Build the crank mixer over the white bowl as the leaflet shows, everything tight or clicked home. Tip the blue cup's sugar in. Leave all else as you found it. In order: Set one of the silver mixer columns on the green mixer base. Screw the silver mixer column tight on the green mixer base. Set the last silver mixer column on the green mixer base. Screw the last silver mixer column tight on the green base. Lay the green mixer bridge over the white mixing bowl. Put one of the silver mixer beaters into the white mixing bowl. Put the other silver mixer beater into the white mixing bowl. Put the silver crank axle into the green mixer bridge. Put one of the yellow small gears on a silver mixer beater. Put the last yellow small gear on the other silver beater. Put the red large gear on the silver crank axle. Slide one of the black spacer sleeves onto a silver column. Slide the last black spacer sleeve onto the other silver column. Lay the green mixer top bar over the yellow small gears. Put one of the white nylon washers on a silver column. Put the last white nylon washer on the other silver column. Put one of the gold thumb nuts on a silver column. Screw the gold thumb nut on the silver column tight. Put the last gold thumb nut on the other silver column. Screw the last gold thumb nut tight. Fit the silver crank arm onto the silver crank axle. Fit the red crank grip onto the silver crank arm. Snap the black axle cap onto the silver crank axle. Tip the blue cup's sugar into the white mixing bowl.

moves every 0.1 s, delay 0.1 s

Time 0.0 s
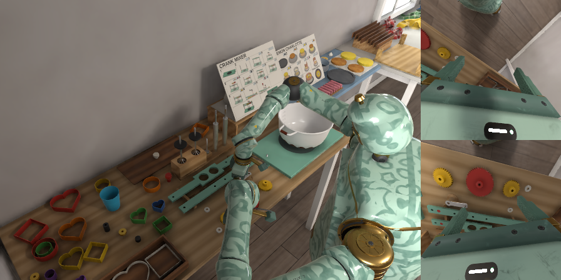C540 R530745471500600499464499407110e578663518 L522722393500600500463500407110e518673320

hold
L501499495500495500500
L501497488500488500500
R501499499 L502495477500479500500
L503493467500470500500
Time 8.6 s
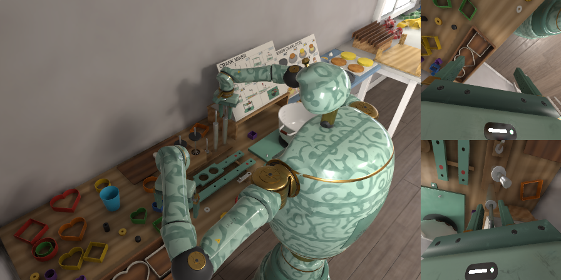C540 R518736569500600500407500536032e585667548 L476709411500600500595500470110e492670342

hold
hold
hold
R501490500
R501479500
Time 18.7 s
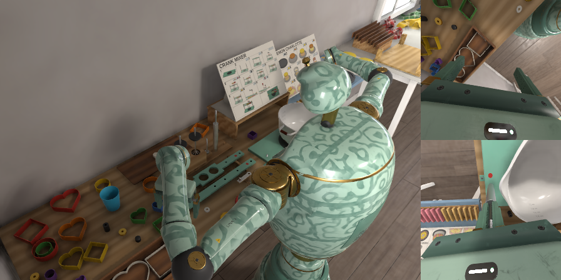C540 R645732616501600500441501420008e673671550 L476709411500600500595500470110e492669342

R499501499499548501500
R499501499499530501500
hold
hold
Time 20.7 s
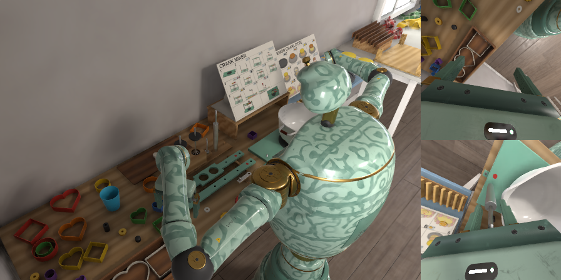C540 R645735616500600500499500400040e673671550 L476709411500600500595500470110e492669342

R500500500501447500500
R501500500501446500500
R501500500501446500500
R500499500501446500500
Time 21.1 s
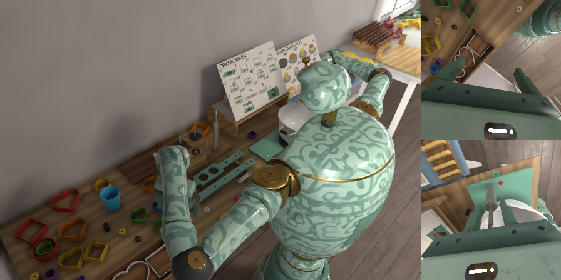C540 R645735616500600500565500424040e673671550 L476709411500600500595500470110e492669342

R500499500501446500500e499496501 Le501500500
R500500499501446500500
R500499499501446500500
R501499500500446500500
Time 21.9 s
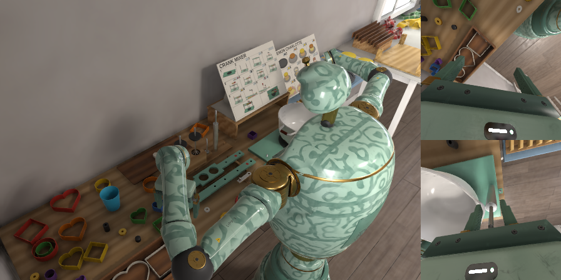C540 R645735616500600500570500572040e673670550 L476709411500600500595500470110e492669342

R500500500500446500500
R500500499500447500500
R500500499500447500500e500496500 Le501500500
R501499500501446500500
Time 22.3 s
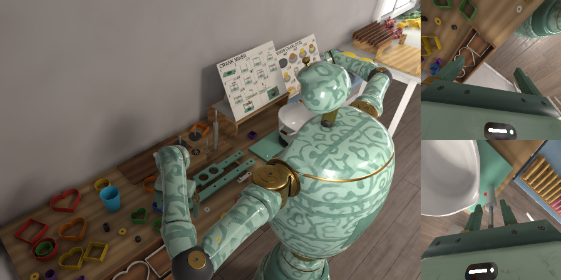C540 R645735616500600500485500599040e673670550 L476709411500600500595500470110e492669342

R500499500501446501500
R500500500500458500500
R500500500500480500500
hold
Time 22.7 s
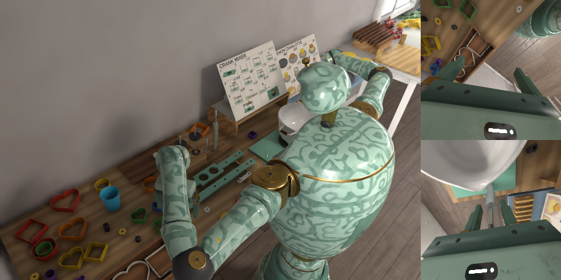C540 R645735616500600500428500569040e673670550 L476709411500600500595500470110e492669342

hold
R501499500500501500460
hold
R500500500500500500500
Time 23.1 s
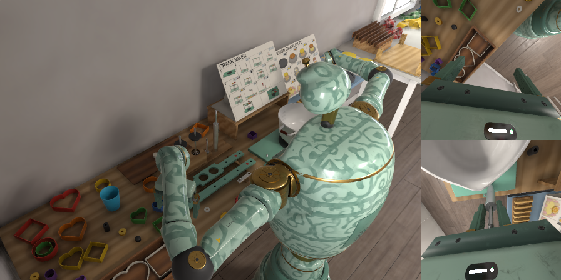C540 R645735616500600500425500566025e673670550 L476709411500600500595500470110e492669342

hold
R500500500500512500500
R500500500500534500500
R500500500499549500500
R500500500499554500500
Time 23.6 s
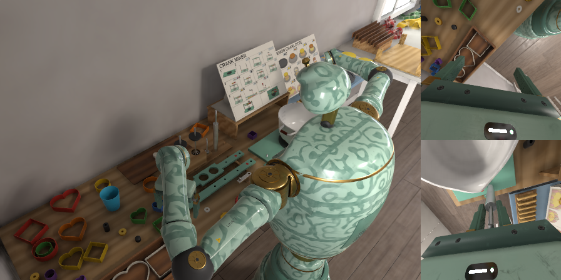C540 R645735616500600500436500577025e673670550 L476709411500600500595500470110e492669342

R500500500499554500500
R500499500499554500500
R500499499499554500500e500497501
R500499499499554500500 Le499503501
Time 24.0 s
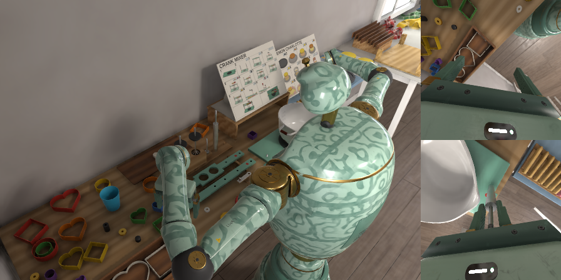C540 R645735616500600500522500598025e673671550 L476709411500600500595500470110e492669342

R500499500499553500500
R500499499499554500500
R500499499499554500500
R500499499499554500500e500497501
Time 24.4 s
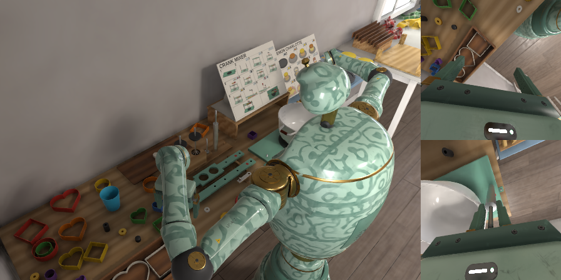C540 R645735616500600500587500550025e673671550 L476709411500600500595500470110e492670342

R499499499499554500500
R499499499499554500500
R500499499499554500500
R500499499500553500500
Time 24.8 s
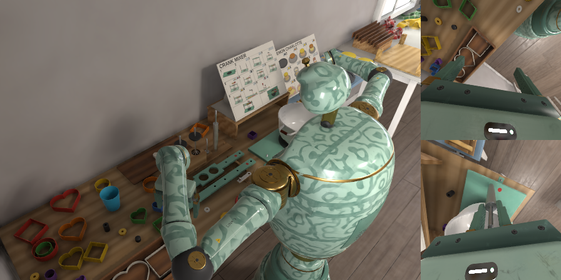C540 R645735616500600500595500469025e673670550 L476709411500600500595500470110e492670342

R499499499500554500500
R499499499499554500500
R499499499499553500500
R499499499499553500500
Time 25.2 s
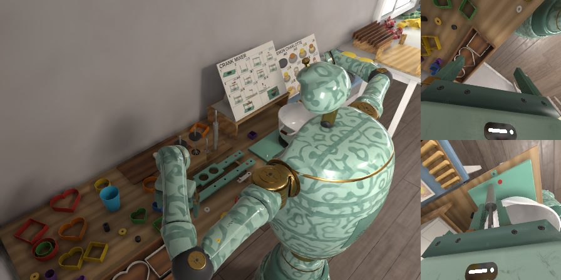C540 R645735616500600500542500409025e674671550 L476709411500600500595500470110e492670342

R499499499499554500500
R499499499499554501500e500497502
R499499499499554501500
R499499500499554500500
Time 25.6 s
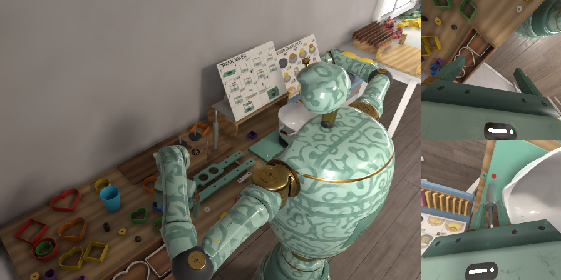C540 R645735616500600501462501408025e674671550 L476709411500600500595500470110e492670342

R499499499498553500500
R499499499499553501500
R499499500500542501500
R499499500500520501500
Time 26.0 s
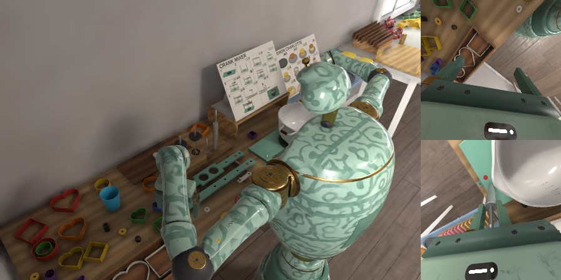C540 R645735616501600500410501456025e673672550 L476709411500600500595500470110e492670342

hold
hold
R499499500500500501515
hold
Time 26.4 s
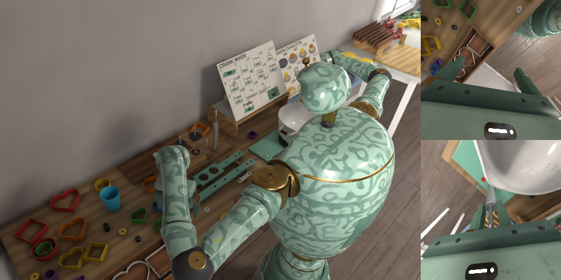C540 R645735616501600500402501483025e673672550 L476709411500600500595500470110e492670342

hold
R501500499
R501500499500496500500
R501500500500477500500
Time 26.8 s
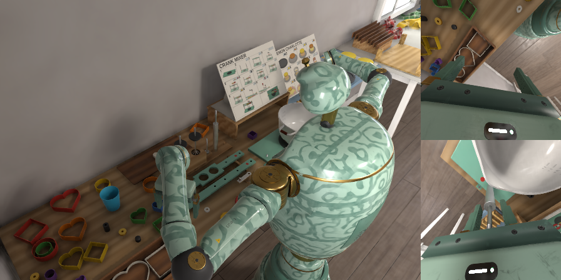C540 R645735616500600500402500483040e673672550 L476709411500600500595500470110e492670342

R500501500500456500500
R500501500500448500500
R501500500501447500500
R501499499501446500500
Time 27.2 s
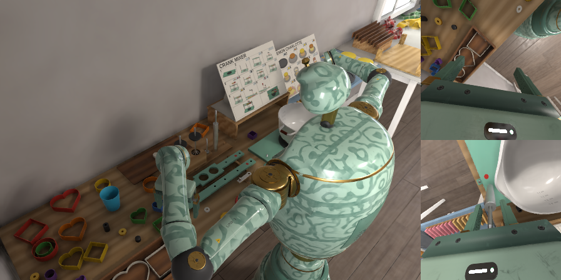C540 R645735616500600500425500434040e673672550 L476709411500600500595500470110e492670342

R500499499501446500500
R500499500500446500500e499496501
R500500500500446500500
R500499500501446501500
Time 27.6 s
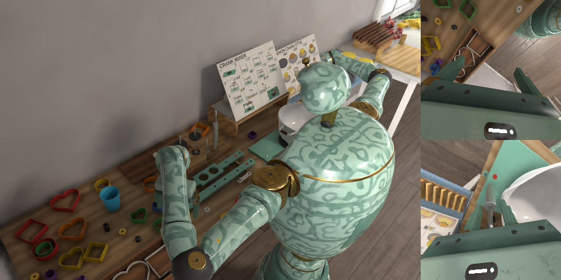C540 R645735615500600500488500401040e673671550 L476709411500600500595500470110e492669342

R501500500501446500500
R500500500501446500500
R500500500501447500500
R500499500501447500500
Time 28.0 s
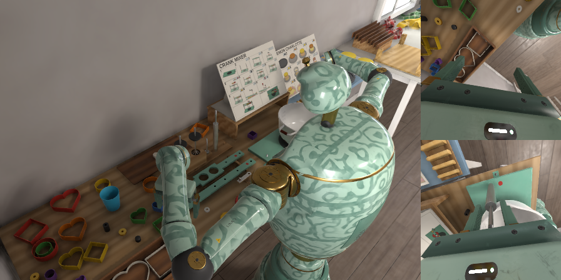C540 R645735616500600500573500432040e673671550 L476709411500600500595500470110e492669342

R500499500500446500500
R500499500500446500500
R500500500501446500500e501497500
R501500499501446501500
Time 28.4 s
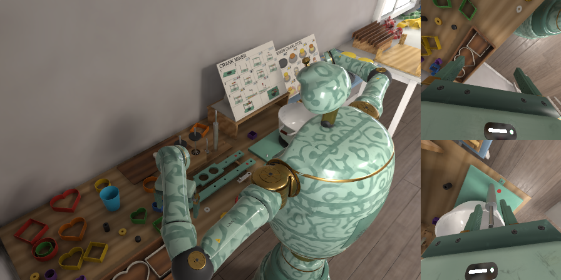C540 R645735616500600500600500507040e673671550 L476709411500600500595500470110e492669342

R501499499500447501500
R500499500501446500500
R499499500501446500500
R500500500500447500500
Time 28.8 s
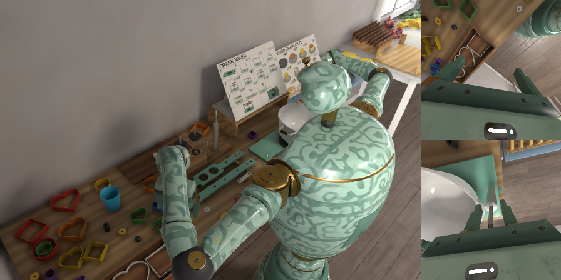C540 R645735616500600500562500579040e673670550 L476709411500600500595500470110e492669342

R501500500500446500500
R501499500501446500500e500496500 Le501500500
R500499500501446500500
R500499500500446500500
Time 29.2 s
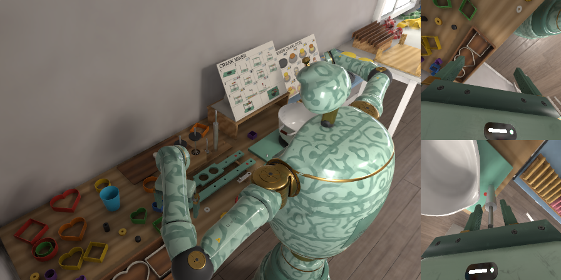C540 R645735616500600500484500599040e673670550 L476709411500600500595500470110e492669342

R500500499500450500460
R500500500500470500500
R501500500500490500500
hold
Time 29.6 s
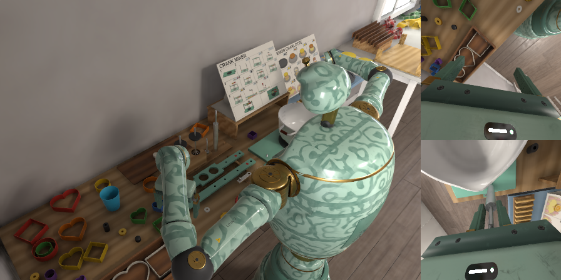C540 R645735615500600500428500569025e673669550 L476709411500600500595500470110e492669342

R500500500500504500500
R500500500500523500500
R500500500500543500500
R500500500500552500500
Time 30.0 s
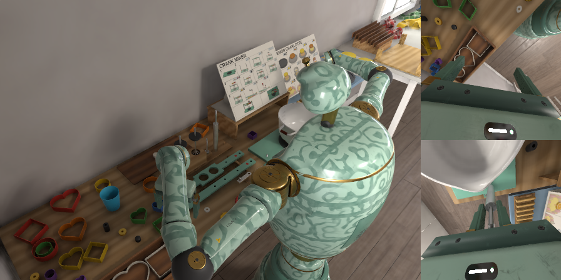C540 R645735616500600500436500577025e673670550 L476709411500600500595500470110e492669342

R500500500499554500500
R500500500499554500500
R500500500499554500500
R500500499499554500500
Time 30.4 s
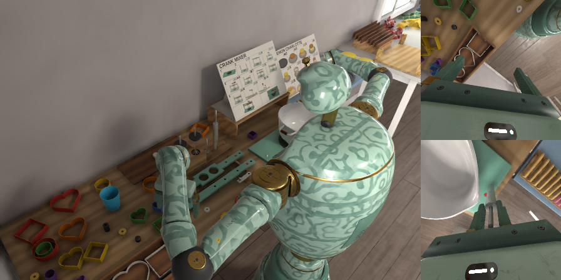C540 R645735616500600500501500600025e673670550 L476709411500600500595500470110e492669342

R500500499499554500500e500498501
R500500499499554500500
R500500499499553501500
R500500499499554501500
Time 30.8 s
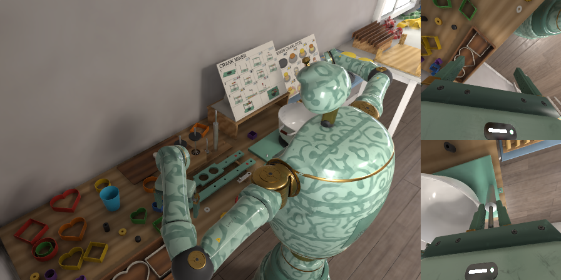C540 R645735616501600500581499558025e673670550 L476709411500600500595500470110e492669342

R500500499499554500500
R500500499499554500500
R499500499499554501500
R499500499499554501500
